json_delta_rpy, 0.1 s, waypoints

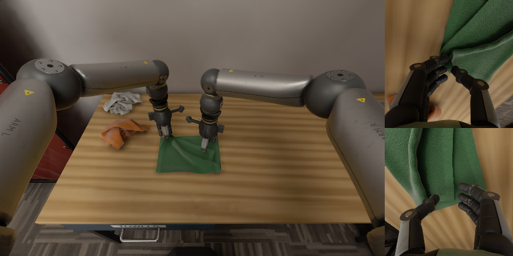R 569 -62 842, -1 0 -100, 94 -34 -1, 37, tips 0 -28 145, 23 26 147, 0 27 146, -23 27 146. L 625 121 841, -8 -3 -100, -95 -29 9, 6, tips 0 13 145, 23 -10 147, 0 -10 148, -23 -8 147. Base. Head 0 49. Camera 134 1 1444, 66 0 -75, 0 -100 0

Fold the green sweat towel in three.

{"right": {"position": {"x": -9.9, "y": 1.4, "z": -3.5}, "rotation": {"roll": 0.0, "pitch": -0.2, "yaw": -0.7}, "thumb": {"thumb_x": 0.0, "thumb_y": -0.4, "thumb_z": -0.3}, "index": {"index_x": 0.0, "index_y": -0.1, "index_z": 0.1}, "middle": {"middle_x": 0.0, "middle_y": 0.4, "middle_z": 0.2}, "ring": {"ring_x": 0.0, "ring_y": -0.1, "ring_z": -0.2}}, "left": {"position": {"x": -0.9, "y": -0.3, "z": -0.2}, "rotation": {"roll": -0.1, "pitch": 0.1, "yaw": -0.1}, "grip": 0.00, "thumb": {"thumb_x": 0.0, "thumb_y": -4.7, "thumb_z": -0.2}, "index": {"index_x": 0.0, "index_y": 7.0, "index_z": -0.3}, "middle": {"middle_x": 0.0, "middle_y": 8.9, "middle_z": -1.1}, "ring": {"ring_x": 0.0, "ring_y": 7.6, "ring_z": -0.4}}, "base": {"forward": -0.5, "left": 0.3, "turn_left": 0.0}, "head": {"pan": 0.0, "tilt": 0.1}}
